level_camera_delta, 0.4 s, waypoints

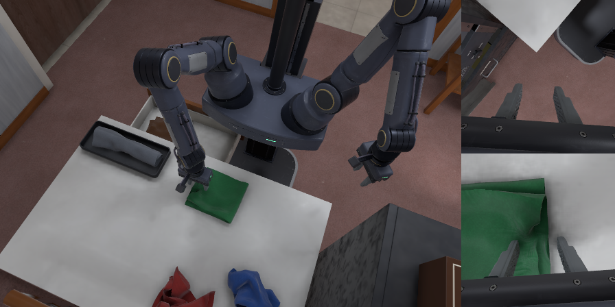R -68 1126 469, 5 100 -2, -93 6 37, 55. L 450 917 422, 0 100 0, -24 0 97, 45. Base. Camera 1940, 4 88 47, 100 -5 0

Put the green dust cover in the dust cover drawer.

R504503498500500500484 L500500500 B500500500
